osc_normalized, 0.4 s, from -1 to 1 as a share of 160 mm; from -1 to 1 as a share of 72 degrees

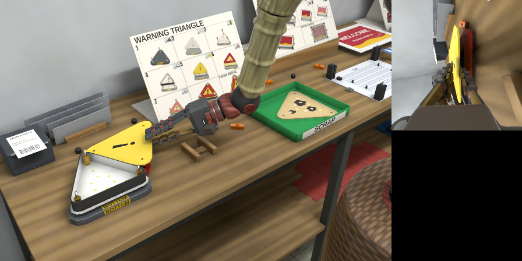R 684 223 67, 48 79 -38, -20 -32 -92, 18. Base. Camera -140 688 709, 67 -50 -55, -60 -80 -1

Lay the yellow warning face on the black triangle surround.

[0.007, 0.014, 0.080, 0.061, -0.039, 0.000, 0.73, 0.000, 0.000, 0.000]
